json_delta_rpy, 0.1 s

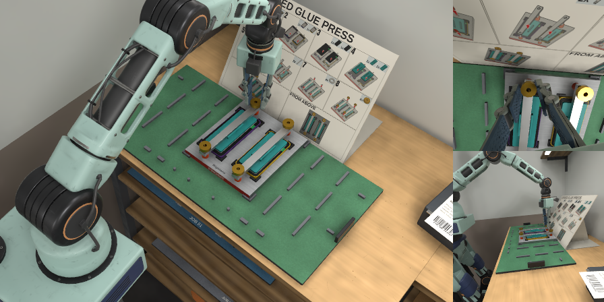R 641 -19 79, 0 0 -100, 23 -97 0, 29. Base. Camera -250 -516 1137, 52 34 -78, 56 -83 1

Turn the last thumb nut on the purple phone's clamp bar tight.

{"arm": {"position": {"x": -0.7, "y": -0.8, "z": 0.0}, "rotation": {"roll": -0.1, "pitch": 0.0, "yaw": -12.4}, "grip": 0.00}}
